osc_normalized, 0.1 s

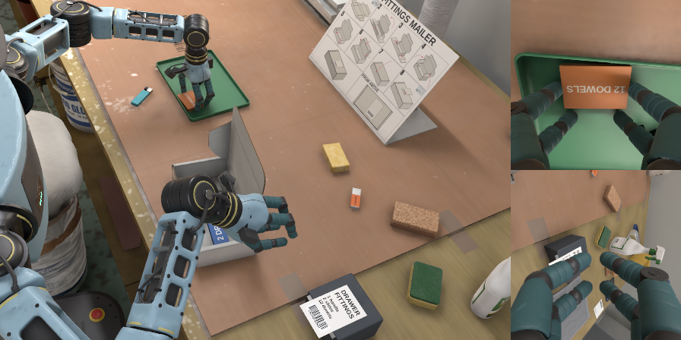R 539 -223 259, 77 2 -64, 64 2 77, 8, tips 18 -12 131, 19 12 131, -19 12 131, -19 -12 131. L 519 428 18, 0 0 -100, -27 96 0, 64, tips 19 40 131, 19 -41 131, -19 -29 130, -19 29 130. Base. Camera 270 -739 1061, 24 62 -75, 96 -28 8

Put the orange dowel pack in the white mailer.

[0.000, 0.000, 0.000, 0.000, 0.000, 0.000, 0.85, 0.000, 0.000, 0.000, 0.000, 0.000, 0.000, 0.000, 0.000, 0.000, 0.000, 0.000, 0.000, 0.000, 0.000, 0.000, 0.000, 0.000, 0.000, 0.12, 0.000, 0.000, 0.000, 0.000, 0.000, 0.000, 0.000, 0.000, 0.000, 0.000, 0.000, 0.000, 0.000, 0.000, 0.000]
